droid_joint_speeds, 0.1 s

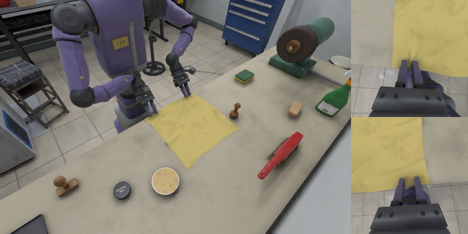R joints 37 24 -102 118 -17 -96 -81, 255 -17 836, 71 0 -70, 1 -100 0, 21. L joints 4 65 -61 131 -16 -62 -94, 257 189 836, 66 1 -75, 1 -100 0, 12. Torso joints 404. Camera 727 -277 1414, -51 42 -75, 63 77 1

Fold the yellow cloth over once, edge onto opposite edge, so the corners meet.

[-0.01, -0.07, 0.02, -0.02, 0.03, -0.04, -0.02, 0.82, 0.00, -0.09, -0.01, 0.00, -0.06, -0.07, -0.03, 0.91, 0.000]
